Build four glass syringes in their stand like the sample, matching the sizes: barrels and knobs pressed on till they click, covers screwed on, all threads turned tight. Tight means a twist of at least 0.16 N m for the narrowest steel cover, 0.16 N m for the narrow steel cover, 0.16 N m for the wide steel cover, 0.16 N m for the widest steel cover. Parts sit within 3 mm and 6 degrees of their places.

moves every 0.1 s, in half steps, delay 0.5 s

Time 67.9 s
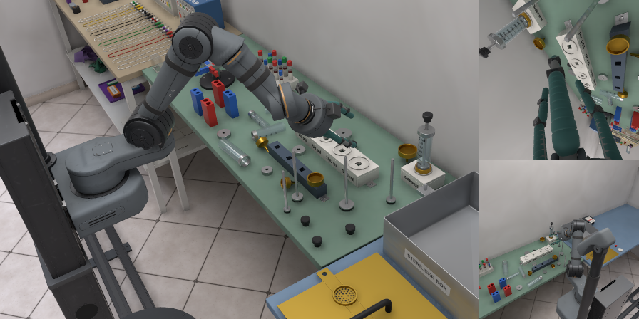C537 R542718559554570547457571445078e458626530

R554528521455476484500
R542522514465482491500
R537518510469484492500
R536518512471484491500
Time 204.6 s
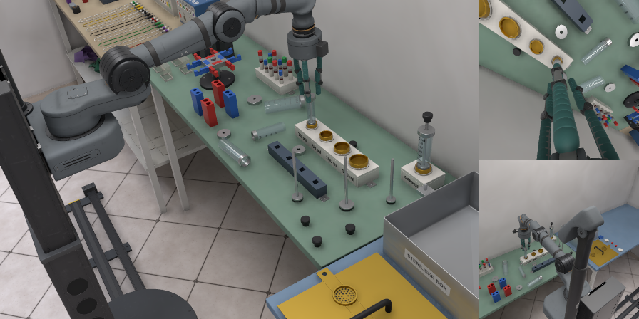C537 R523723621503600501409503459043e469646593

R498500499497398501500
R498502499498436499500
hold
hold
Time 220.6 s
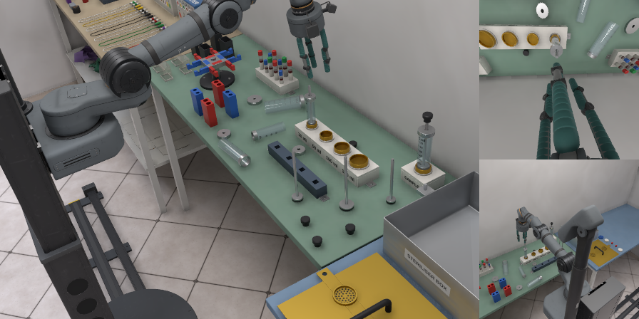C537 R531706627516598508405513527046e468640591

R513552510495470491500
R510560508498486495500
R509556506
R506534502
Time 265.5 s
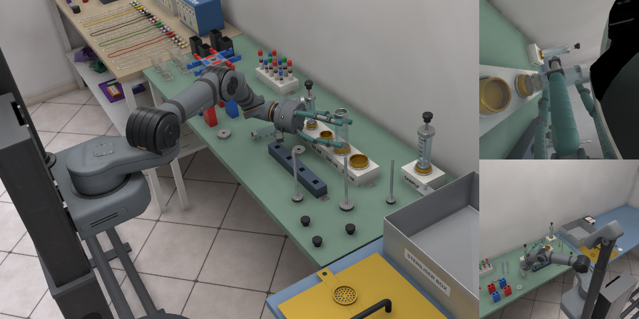C537 R540735584585504447529413540074e458688589

R459468445554512517500
R467478457561514520500
R474482462565520521500
R474482462565524521500
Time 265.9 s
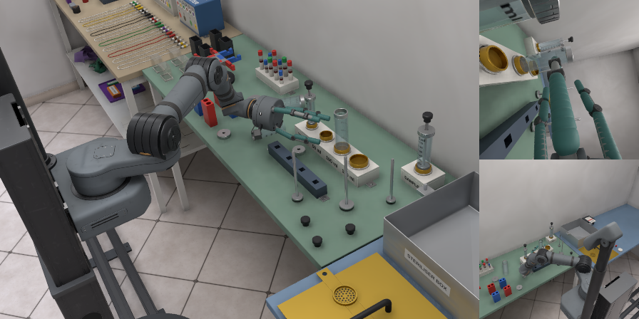C537 R524729583585506448529412538074e450680590

R474480462561526524500
R476480463561530526500
R477480461558534527500
R479480462556536528500
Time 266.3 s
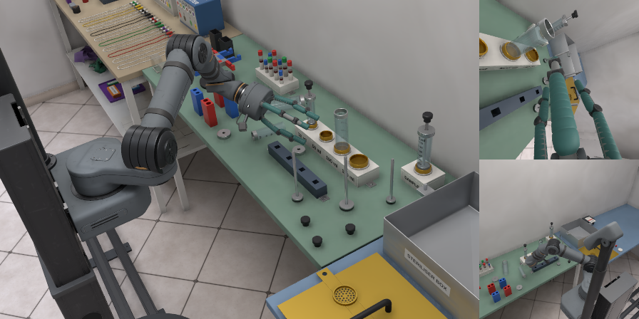C537 R515722573579538451543410500074e444655573

R479478462553538529500
R479478462548540532500
R481478460544542535500
R486482460542542536500
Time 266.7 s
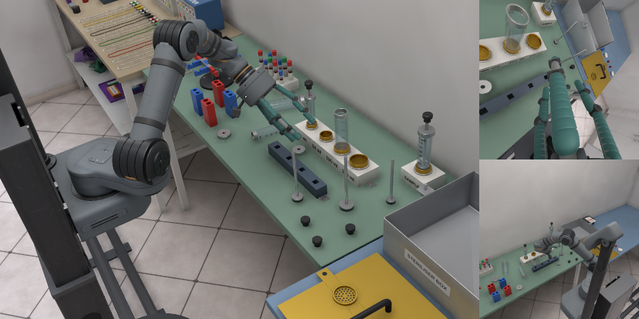C537 R510718565560571462553430453074e443636551

R491490462534540533500
R495502468527534530500e536514458
R498520482519524523500
R501532492511516515500
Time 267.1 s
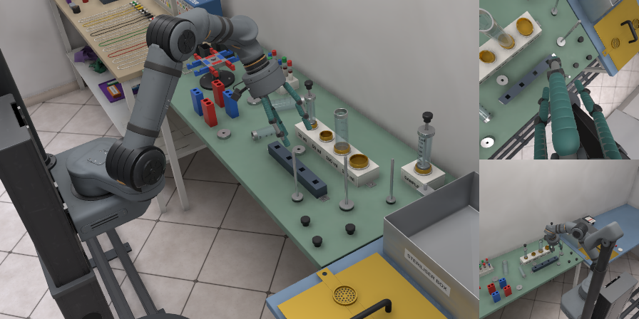C537 R505713556532592479547466419074e445625532

R501524498505508509500
R499508502
hold
hold
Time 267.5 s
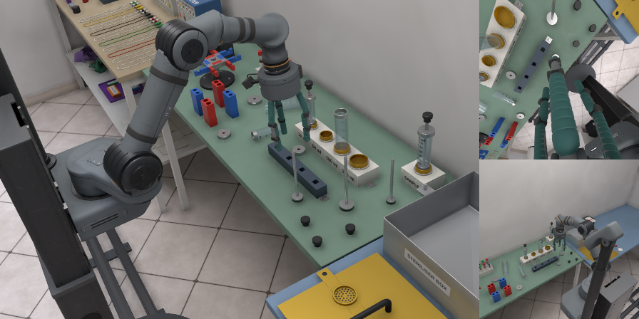C537 R504713549504600498526497403074e453625519

hold
hold
R500500500500500500460
R500500500500500500460
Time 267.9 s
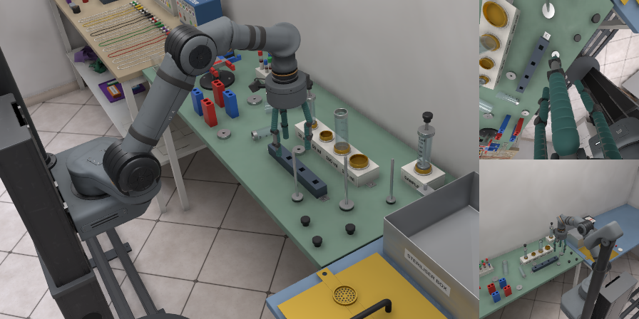C537 R504716549500600500522500403074e455627519

R500500500500500500460
R500500500500500500462
R500500500
hold
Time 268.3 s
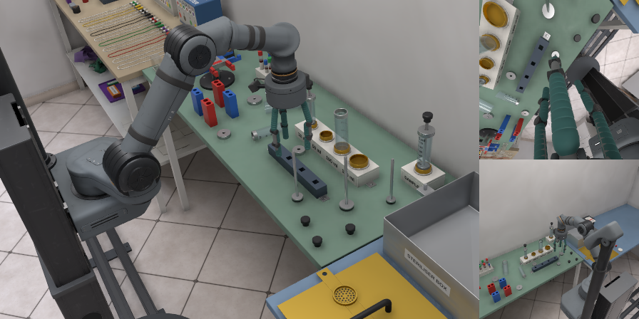C537 R504716549500600500522500403074e455627519

hold
hold
R503506499
R507518498
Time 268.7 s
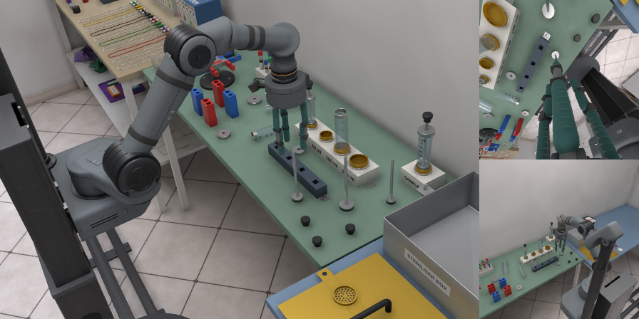C537 R504716549500600500522500403047e455627519

R508526497
R505530498
R500530500
R500530500
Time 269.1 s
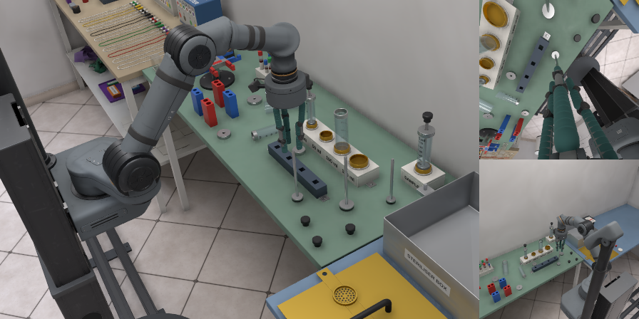C537 R504716549500600500522500403030e455627519

R500524500
hold
hold
hold
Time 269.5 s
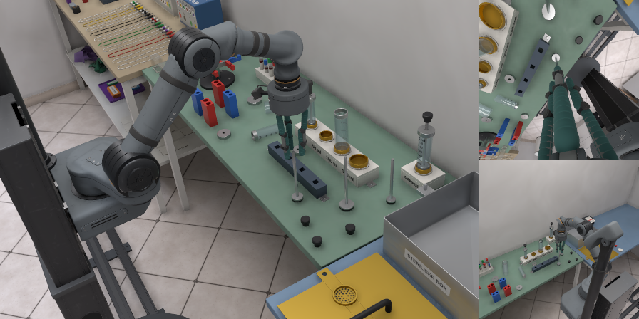C537 R505722548500600500522500403030e457629519

hold
R500500500500500500470
hold
hold
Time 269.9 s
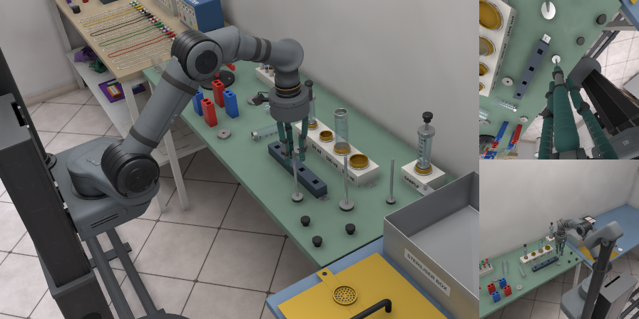C537 R505726548500600500522500403030e458631520

hold
hold
hold
hold
hold
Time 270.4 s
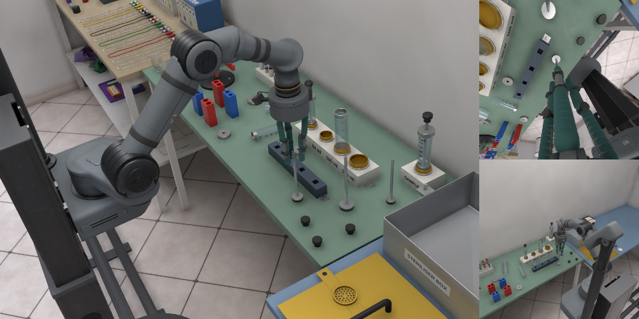C537 R505726548500600500522500403027e458631519

hold
hold
hold
hold
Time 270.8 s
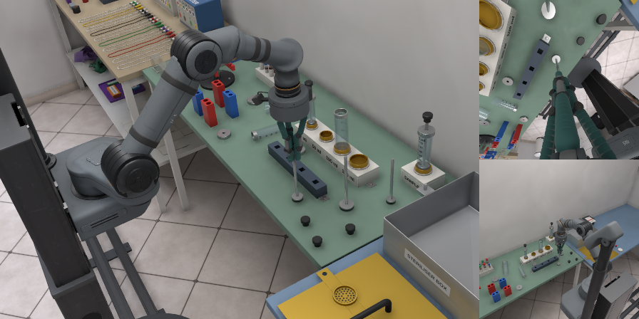C537 R505726548500600500522500403007e458631519

R500480500
R500464500
R500472500
R500490500
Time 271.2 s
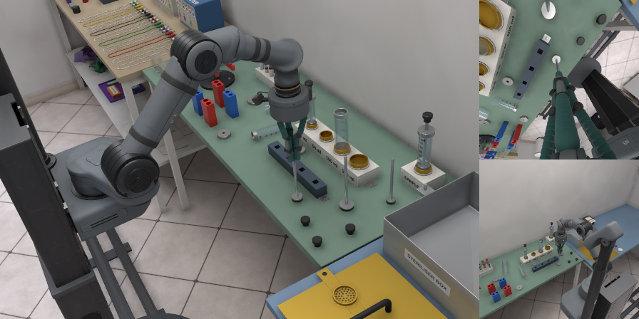C537 R505726548500600500522500403007e458631519

hold
hold
hold
R498494499e497498497
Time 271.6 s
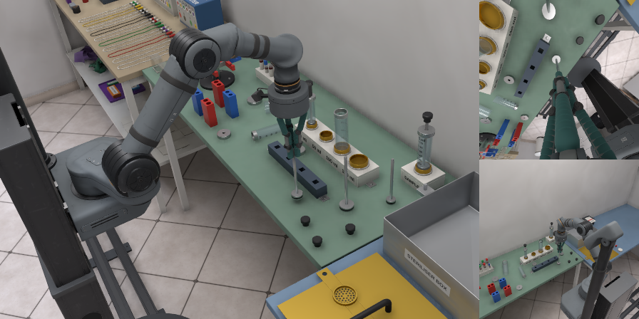C537 R505722548500600500522500403006e457629519

R500482500e497486497
R500468500e500468500
R500458500e500458500
R500450500e498456499
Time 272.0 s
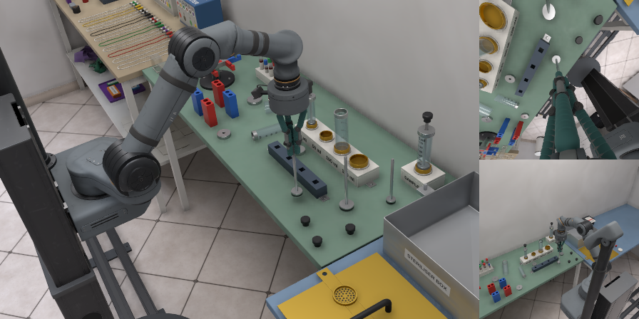C537 R505721548500600500522500403006e457629519

R500448500e498456499
R500456500e498458499
R500460500e500460500
R500462500e500462500
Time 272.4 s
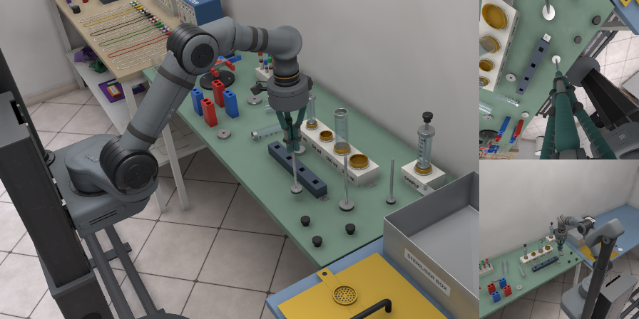C537 R505716548500600500522500403006e457623519

R500464500e500464500
R500462500e500462500
R500460500e500460500
R500462500e500460500
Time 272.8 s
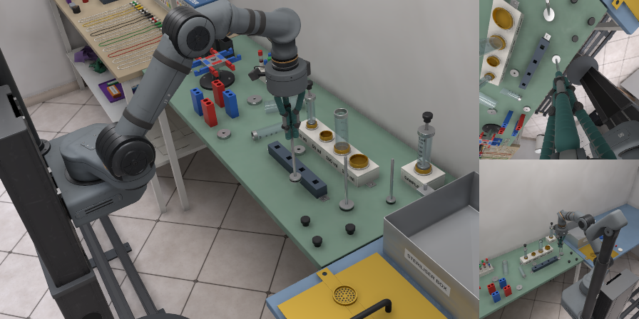C537 R505706548500600500523500403006e457616519

R500464500e500462500
R500462500e498462499
R500462500e498464499
R498466499e500466500
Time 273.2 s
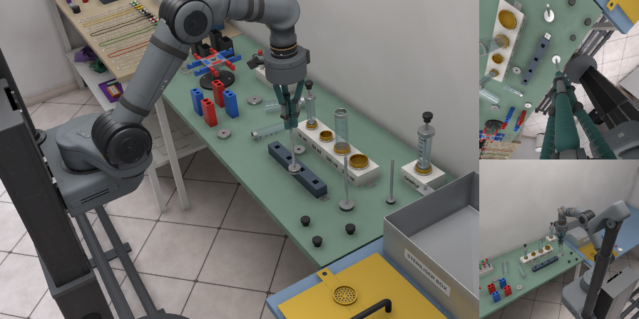C537 R505697548500600500522500403006e457605519

R500466500e500464500
R500468500e500464500
R500474500e502468501
R500486500e502480501
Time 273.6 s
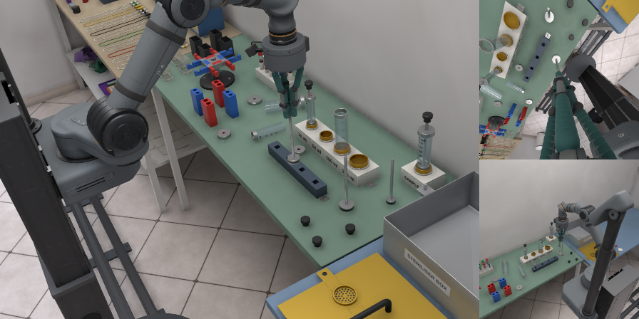C537 R505690548500600500522500403006e457599519

hold
hold
hold
hold
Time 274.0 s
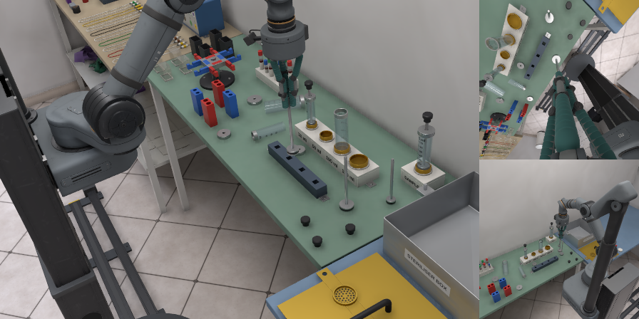C537 R505682548500600500522500403006e457592519

R525492525501484496500
R551486552502468494500
R572480575501454492500
R582478588503448488500
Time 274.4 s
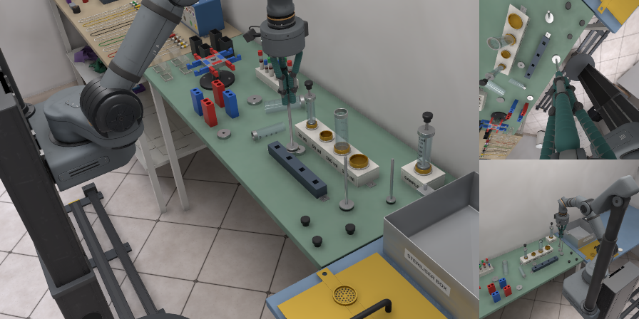C537 R505681548500600500522500403006e457589519

R585474589501444486500
R584474587501444486500
R578482580501450487500
R567496569498458489500
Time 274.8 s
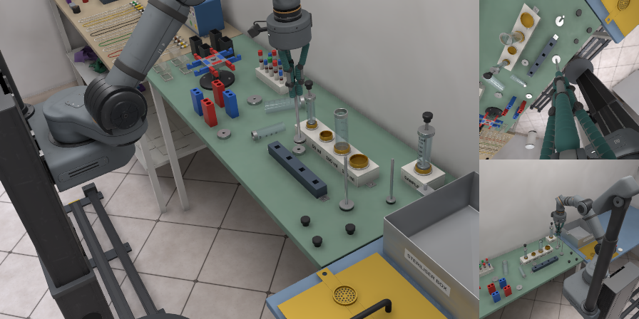C537 R514678558503600502542501409006e463592526

R546518546499468491500
R527534525501480492500
R512526507500490494500
hold
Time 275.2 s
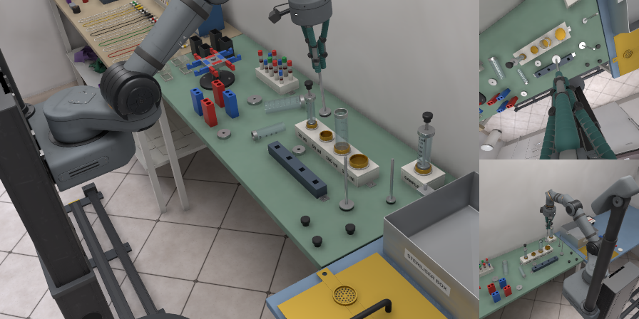C537 R529673575509599505572497430006e471598538

hold
hold
hold
hold
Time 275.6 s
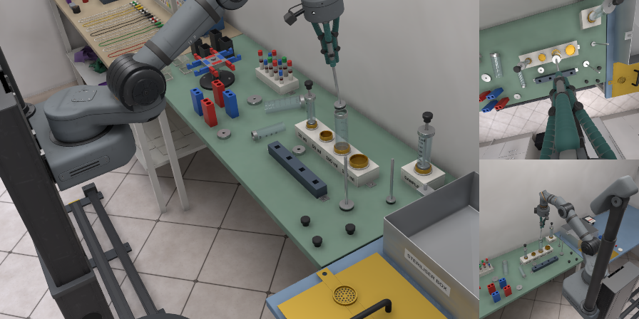C537 R537678584514599507584492447006e477606548

R499498497
hold
hold
hold
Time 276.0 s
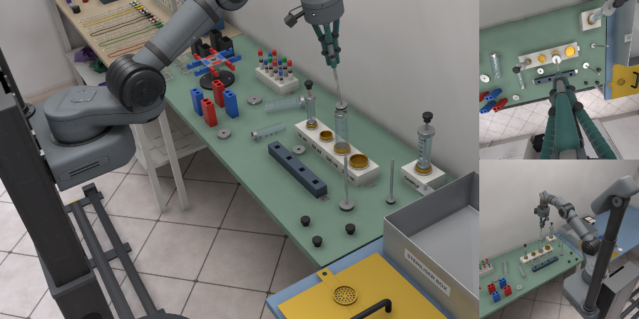C537 R537678584514599507584492447006e477606548

R500508500
R500516500
R499516497
R497508497
R497502497
R494502498
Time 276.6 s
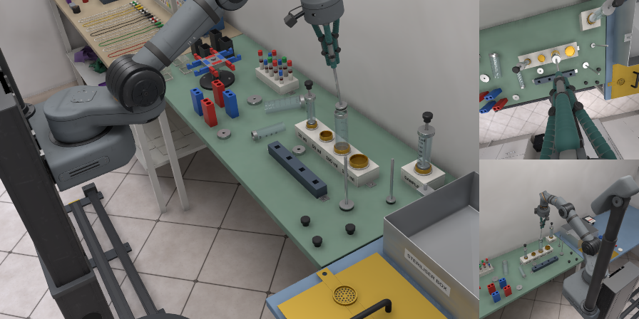C537 R537678584514599507584492447006e477606548

R494504498
R494504498
R500508500499500504500
R506510502498500506500
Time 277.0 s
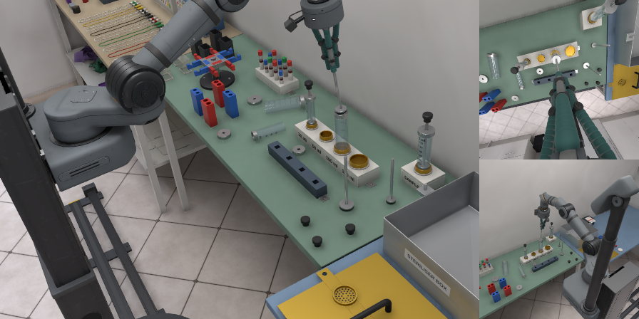C537 R537681584514599507584492447006e477607547

R507508505
hold
hold
hold
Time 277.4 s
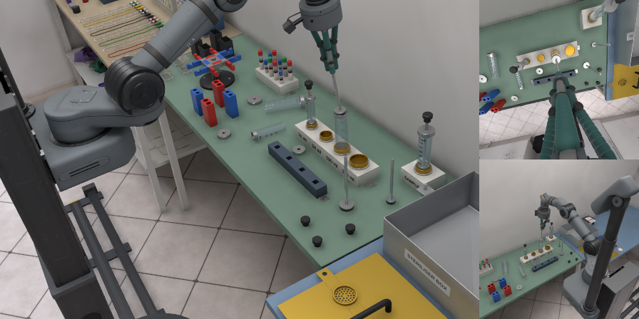C537 R536682583514599507584492447006e476606546

hold
hold
R509508506497500507500
R516516508493500512500
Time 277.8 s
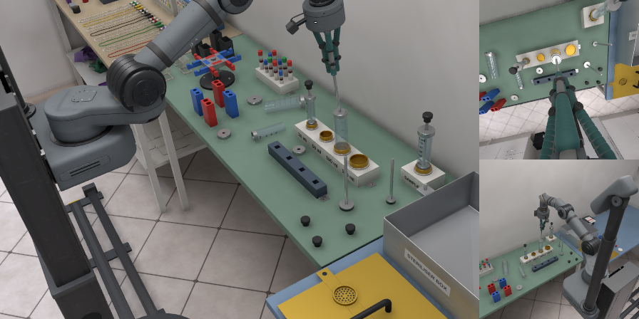C537 R537684584512599506584493447007e478609548

R515528510494500509500
R507534509497500503500
R503540499497500501500
R503548497499500502500
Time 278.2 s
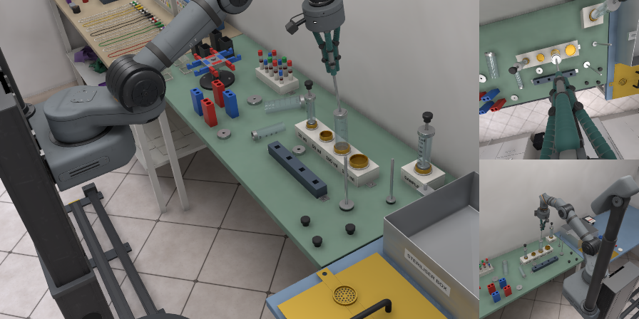C537 R537684584512599506584493447007e478609548

R506554502
R505558504499500502500
R504556501499500504500
R504554501
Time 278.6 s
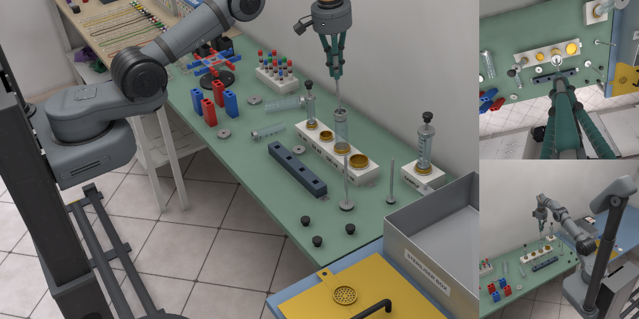C537 R540689586505600502585497447007e484618556

R504554501499500502500
R504552501
R504544501
R502534501
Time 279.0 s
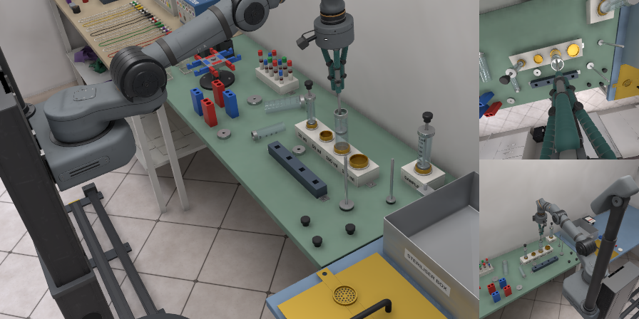C537 R541702586503600501585498447007e486627558

R500524500
R500526500499500502500
hold
hold
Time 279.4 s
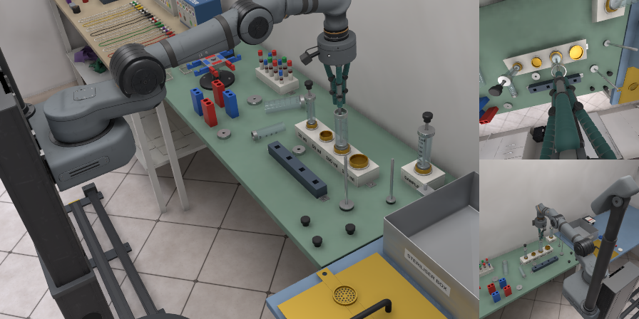C537 R541712586502600500585499447007e487634560

R500514500
R500504500500500500500e500494489
R502502501
hold
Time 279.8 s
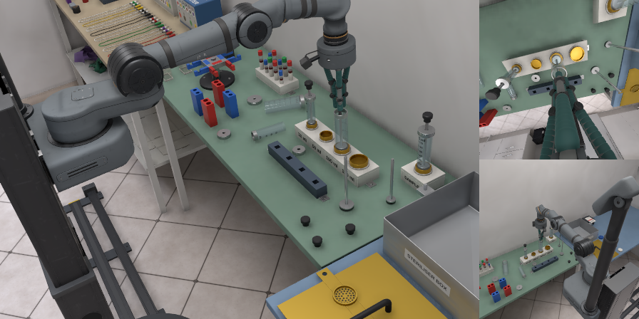C537 R541714586503600501585498447006e487636560

hold
hold
R502502501500500500519
hold
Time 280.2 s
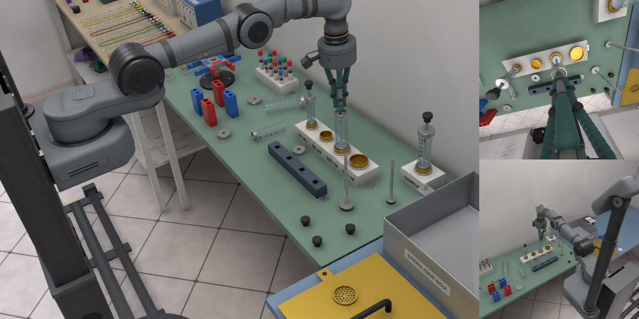C537 R542714586503600500585498447007e487636559

hold
hold
hold
hold
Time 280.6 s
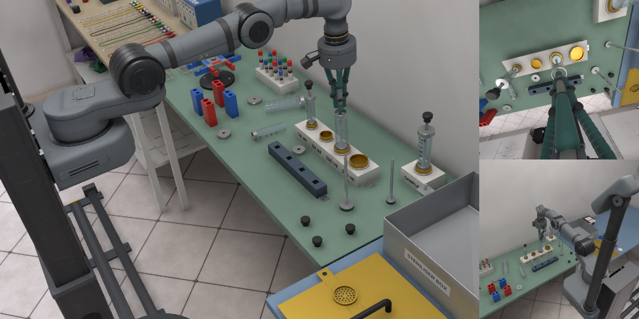C537 R542714586503600501585498447007e487636559

hold
hold
hold
R498468499500500500540
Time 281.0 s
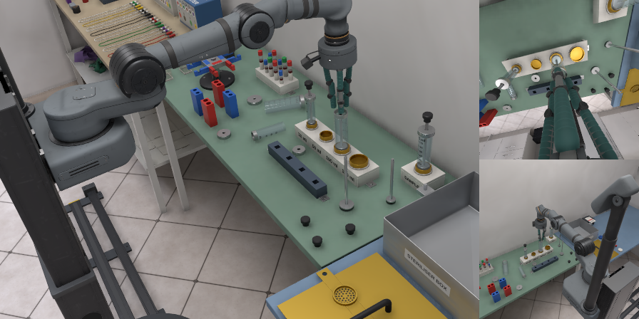C537 R542714586503600501585498447026e487636559

R495442502500498500540
R472444517500492500540e481428499
R442466533498482499538
R420496546498476499500
R412524549499474502500
R411540551499472502500
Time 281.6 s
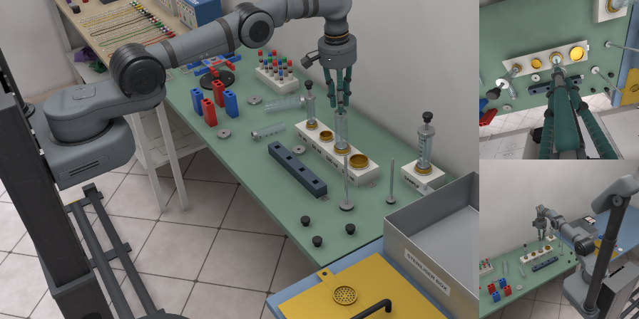C537 R542712586502600501585498447026e487634559

R413546552499470502500
R413546552499472502500
R414546550499472502500
R416548551499472502500
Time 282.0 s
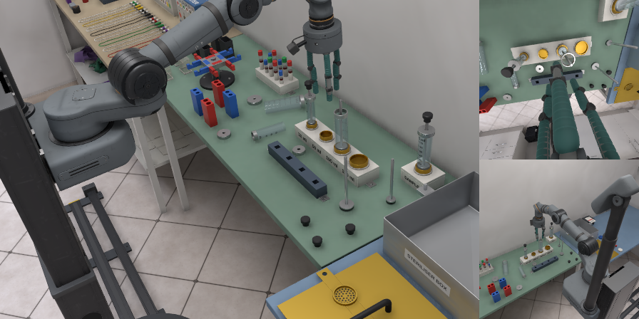C537 R531704592504600501590497457056e481619559

R416552551499472502500e461520534
R415552553501472503500e461524534
R416550551501470503500e462526537
R416550551499470502500e459526540
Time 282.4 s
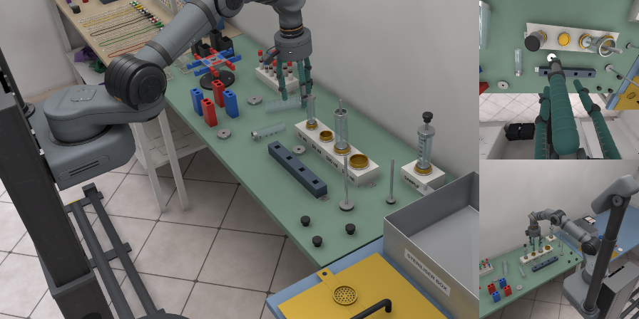C537 R509715604503600500598497480069e469617565

R416550551499472502500e459528544
R415552553499472502500
R418550552500472500500
R416550551502472501500
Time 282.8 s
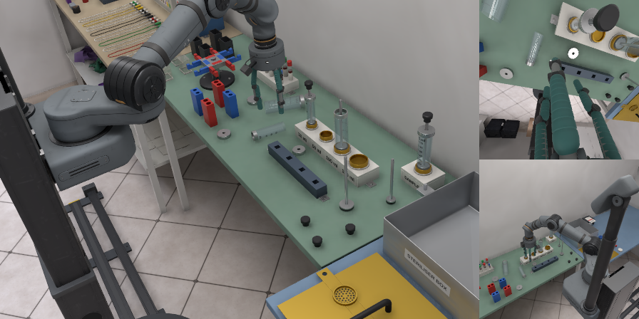C537 R493725613502600500600498499069e463620571

R416548549501472503500
R427542544501476503500
R438540538500480500500
R458542524500484500500
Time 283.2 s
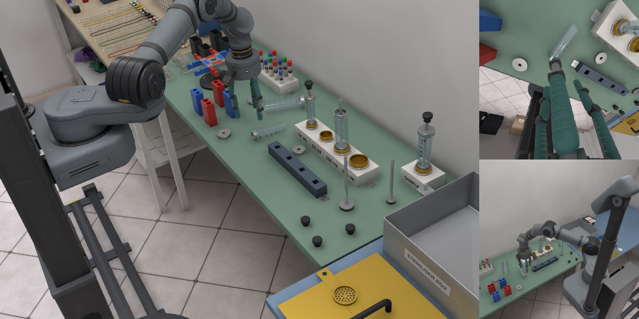C537 R474736623501600500598499520069e454627581

R478542513502490501500
R493526506
hold
hold
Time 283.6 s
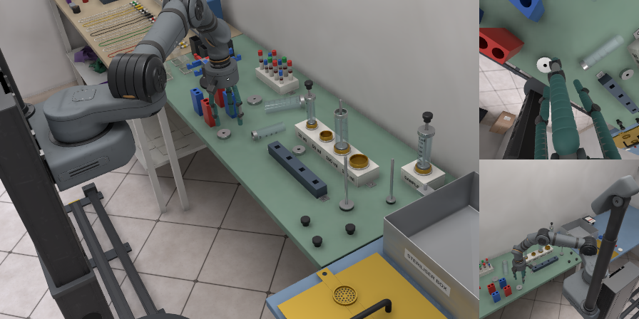C537 R456746633500600500592500540069e444634590

hold
hold
hold
hold
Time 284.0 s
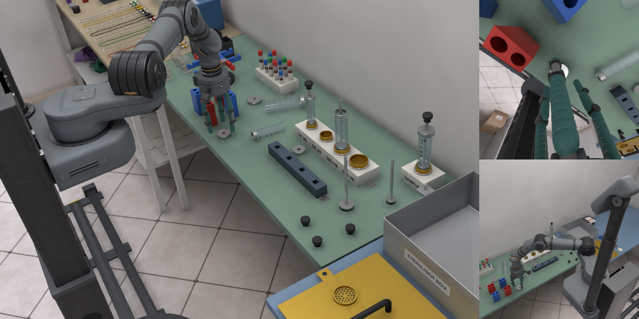C537 R450754637500600500588500547069e440640595

R502502501
hold
hold
hold
R499510502
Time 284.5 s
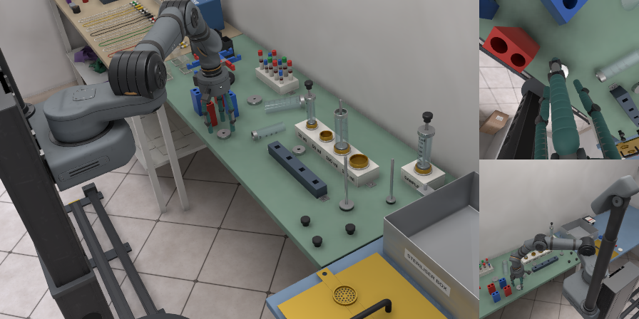C537 R450754637500600500588500547069e440640594

R500522504
R501532503
R500532500e499534502
R500520500
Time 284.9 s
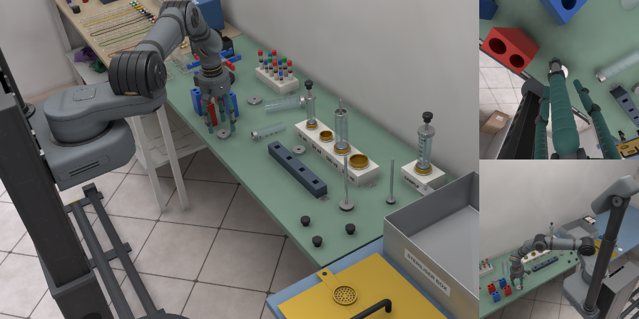C537 R450754637500600500588500547069e440641595

R500506500
R500500500
hold
R500500500500500500466
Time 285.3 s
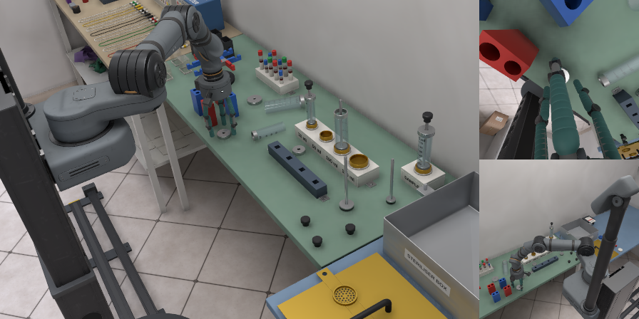C537 R450759638500600500588500547069e440644596

hold
hold
hold
hold
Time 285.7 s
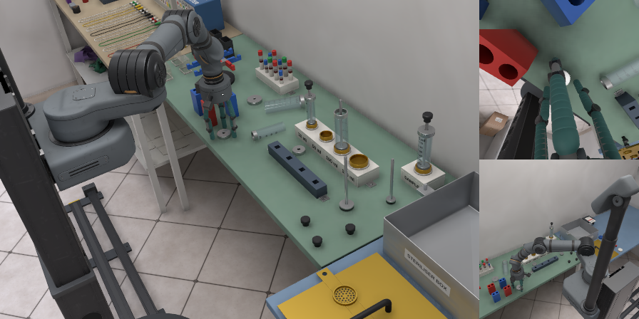C537 R450761638500600500588500547069e440647595

hold
hold
hold
hold
